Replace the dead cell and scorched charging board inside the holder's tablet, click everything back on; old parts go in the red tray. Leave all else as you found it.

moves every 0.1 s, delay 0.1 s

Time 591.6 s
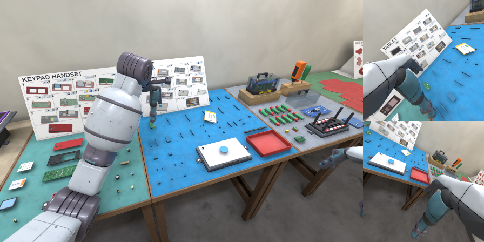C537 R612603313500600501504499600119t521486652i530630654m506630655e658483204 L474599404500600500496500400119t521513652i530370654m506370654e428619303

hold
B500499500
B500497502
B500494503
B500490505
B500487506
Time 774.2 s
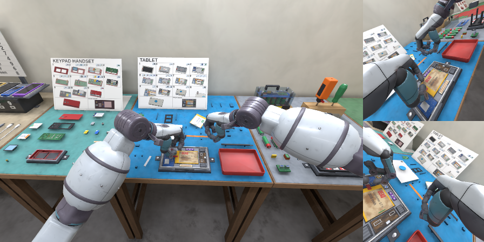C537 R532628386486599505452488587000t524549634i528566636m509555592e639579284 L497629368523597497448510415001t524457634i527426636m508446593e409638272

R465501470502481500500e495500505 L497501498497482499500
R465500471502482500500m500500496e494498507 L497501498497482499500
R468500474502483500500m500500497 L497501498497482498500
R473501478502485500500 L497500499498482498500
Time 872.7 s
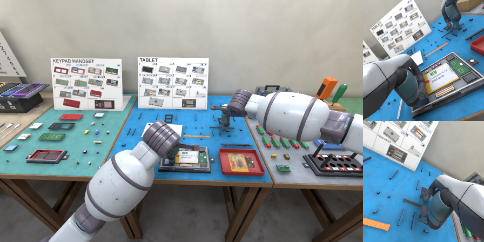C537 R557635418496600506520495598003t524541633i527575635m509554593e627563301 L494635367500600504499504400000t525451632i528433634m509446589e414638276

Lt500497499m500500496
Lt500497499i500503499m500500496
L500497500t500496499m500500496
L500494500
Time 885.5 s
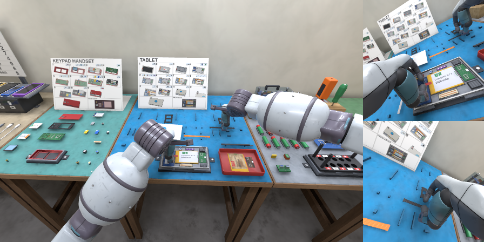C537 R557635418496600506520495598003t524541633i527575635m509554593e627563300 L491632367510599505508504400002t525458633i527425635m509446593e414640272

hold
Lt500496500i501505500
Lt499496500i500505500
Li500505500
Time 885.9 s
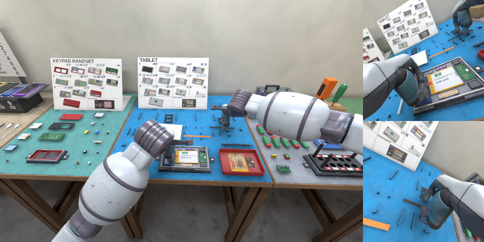C537 R557635418496600506520495598003t524541633i527575635m509554593e627563300 L491632367510599505508504400000t524453634i528432636m509446593e414640272

Lt500496500
Lt500499499i500502499
Lt501498498i501503498m500500497
Lm500501496
hold
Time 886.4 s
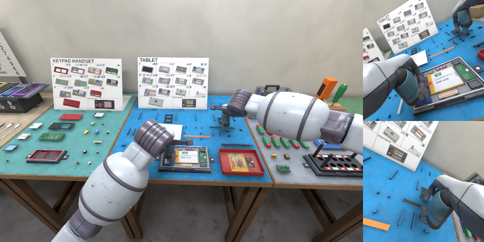C537 R557635418496600506520495598003t524541633i527575635m509554593e627563300 L491632367510599505508504400000t524451633i528435635m509446591e414640272

Lt500498499i500502499m500500496
L500502500
L501504500m500499497
L501505500
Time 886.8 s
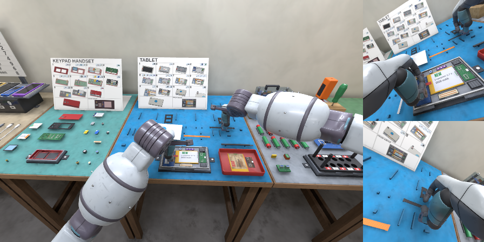C537 R557635418496600506520495598003t524541633i527575635m509554593e627563300 L491633367510599505508504400000t524451633i528435635m509446587e414641272

L500505500
L500504500
L500504500
L500504500t501496499i501504499m500500499
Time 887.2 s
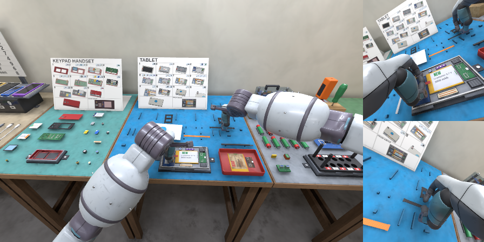C537 R557635418496600506520495598003t524541633i527575635m509554593e627563301 L492634367510599505508504400000t524451633i528435635m509446586e414641271

L500504500t501495498i501505498m500500497
L500504500500500501500m500500496
Lm500500496
Lm500500497
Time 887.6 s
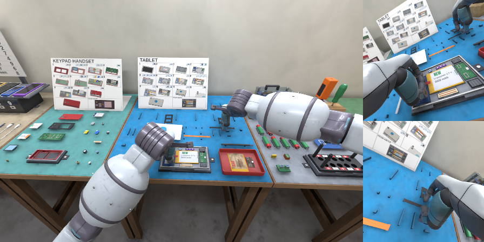C537 R557635418496600506520495598003t524541633i527575635m509554593e627563301 L491635367510599506508505400000t524451633i528435634m509445583e414641271

L500504500500500500500m500499497
hold
hold
hold
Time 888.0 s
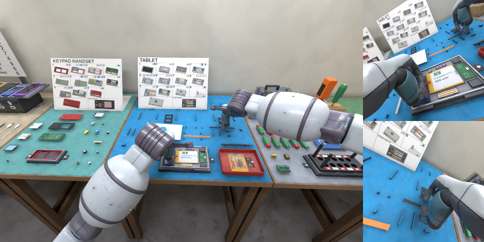C537 R557635418496600506520495598003t524541633i527575635m509554593e627563301 L491635367510599506508505400000t524451632i528435634m509444579e414641271

L500505500
L500506500m500500499
L500507500
hold
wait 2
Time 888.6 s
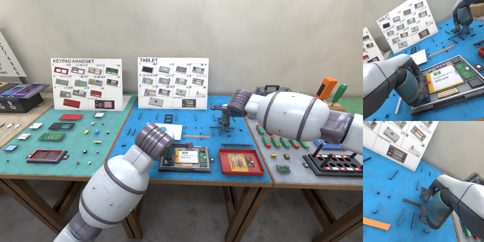C537 R557635418496600506520495598003t524541633i527575635m509554593e627563301 L491635368510599506508505400000t524450632i528435634m509444578e414641271

hold
hold
L500507501
hold
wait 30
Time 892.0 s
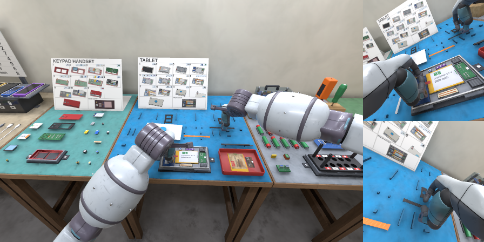C537 R557635418496600506520495598003t524541633i527575635m509554593e627563301 L491635368510599506508505400000t524451632i528435634m509444578e414641271

hold
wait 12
L500508500e497500498
L500510500e496500497
L500512500
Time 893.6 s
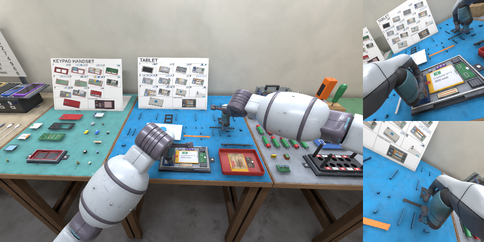C537 R557635418496600506520495598003t524541633i527575635m509554593e627563301 L491635368510599506508505400000t524451632i528435634m509444578e414641271

L500513500
hold
hold
L500509501
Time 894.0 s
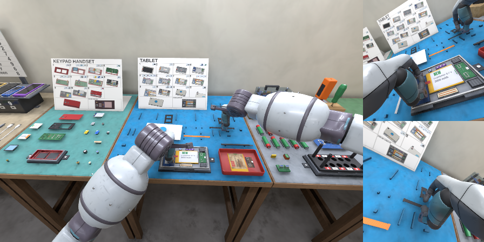C537 R557635418496600506520495598003t524541633i527575635m509554593e627564301 L491635368511599506508505401000t524451631i528435634m509444578e413641272

L500504501
L500499500
L500495500
L501490500
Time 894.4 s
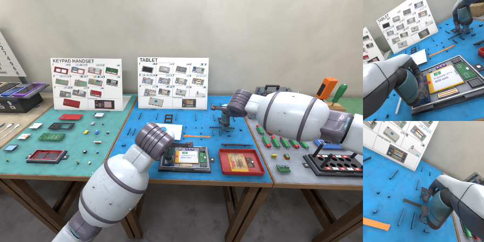C537 R557635418496600506520495598003t524541633i527575635m509554593e627563300 L491634367510599505508505400000t524451633i528436635m509444578e413641271

L501488500
L500492500
L500497500
hold
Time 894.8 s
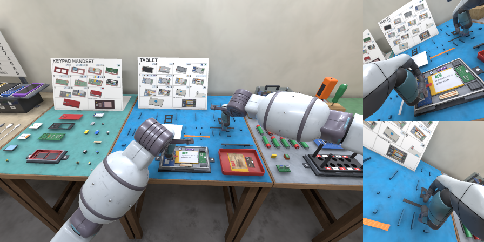C537 R557635418496600506520495598003t524541633i527575635m509554593e627563301 L491631367510599506508505400000t524451633i528435635m509444578e414640274

L500500500
R500501500 L499498500t500498500i500501500m500500501
R500505500500499500500 L493489500500500501500m500500503
R500509501 L485479500t500499499m500501505
R500510501 L470477500500499503500i500501499
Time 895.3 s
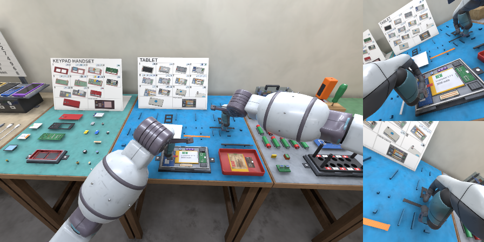C537 R557636418496600506519495598003t524541633i527575635m509554593e627564301 L489628367509599506508505400000t524451633i528435636m509445580e413638275

R500508500t500501500i500498500 L456480499500500505500m500501503e470486502
Rt500505500i500495500 L450481499500500505500m500500502e464485499
L452482499499500505500e467485498
Ri501495500 L461485499499499504500m500500501
